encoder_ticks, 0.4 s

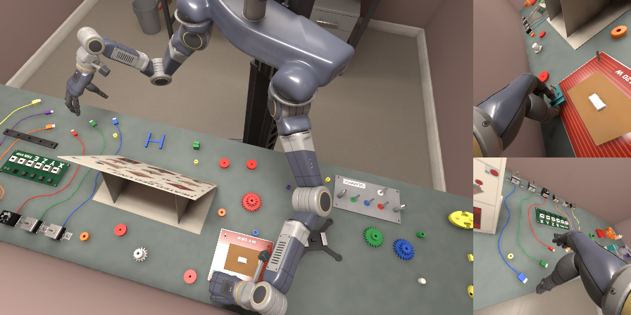R joints 53 42 -28 103 35 -101 -7, 489 -371 145, 0 0 -100, 100 1 0, 96, tips 15 -12 123, 21 106 124, 4 106 125, -13 107 122, -28 104 102. L joints 61 61 -57 52 85 -86 -78, 526 421 27, 1 -2 -100, -52 86 -2, 4, tips 16 -32 124, 16 -58 126, 6 -45 63, -10 -43 56, -22 -42 50. Torso joints 552. Base. Camera 539 448 921, -34 -32 -88, -73 68 3
2652,2527,1727,3220,2441,899,1971,96,15,-12,123,21,106,124,4,106,125,-13,107,122,-28,104,102,2742,2741,1400,2639,3010,1065,1158,4,16,-32,124,16,-58,126,6,-45,63,-10,-43,56,-22,-42,50,552,0,0,2048

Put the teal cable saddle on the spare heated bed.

2652,2526,1727,3220,2441,899,1971,96,15,-12,123,21,106,124,4,106,125,-13,107,122,-28,104,102,2740,2736,1400,2633,3007,1071,1152,0,17,-45,120,18,-45,122,6,-46,63,-10,-43,56,-21,-42,50,552,0,0,2048
